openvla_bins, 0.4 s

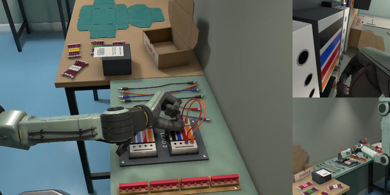R 111 68 845, 87 31 38, -10 -65 76, 0, tips 21 44 129, 25 65 131, 8 53 78, -13 51 69. Base. Camera 633, 1 -77 -64

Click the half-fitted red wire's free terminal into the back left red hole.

124 124 124 128 127 129 0 125 113 135 125 143 136 128 128 128 128 128 128 128 128 128
